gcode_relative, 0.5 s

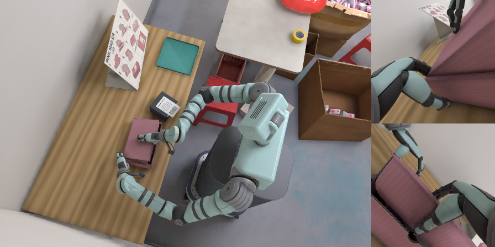R 516 82 900, 27 5 -96, 94 21 28, 76, tips 13 -3 105, 17 85 106, 3 85 105. L 593 202 856, 6 -34 -94, -74 62 -27, 61, tips 13 -3 104, 18 -76 106, 3 -75 105. Base. Camera 303 481 2380, 4 -36 -93, -94 -32 8

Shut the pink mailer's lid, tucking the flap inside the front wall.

T1 G91 G1 X-4.8 Y-1.5 Z-2.3 A-0.3 B1.3 C0.0 S75.0
T1 M100 (thumb) 0.6 -5.0 -1.1
T1 M100 (index) -0.2 5.0 -1.3
T1 M100 (middle) -0.2 2.2 -0.5
T2 G91 G1 X0.0 Y0.0 Z0.0 A0.0 B0.0 C0.0 S59.8
